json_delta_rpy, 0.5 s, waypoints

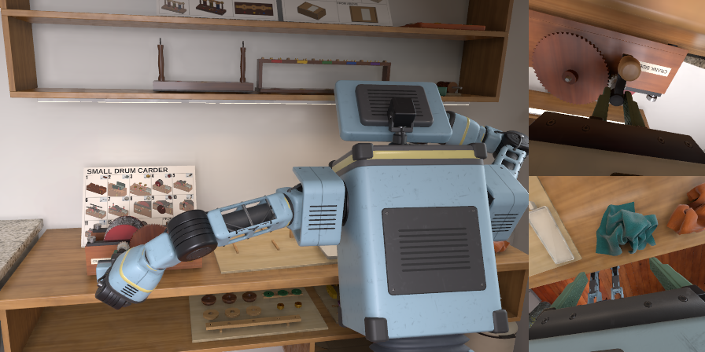R 381 -204 280, 0 0 -100, 0 -100 0, 110. L 262 777 94, 100 6 7, -6 100 1, 23. Base. Camera -1038 548 654, 96 -15 -24, -15 -99 2

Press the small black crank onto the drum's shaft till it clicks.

{"right": {"position": {"x": 0.1, "y": -0.1, "z": 0.0}}, "left": {"position": {"x": 11.4, "y": 0.1, "z": 1.1}, "rotation": {"roll": 0.0, "pitch": -0.1, "yaw": 0.0}, "grip": 0.00}}
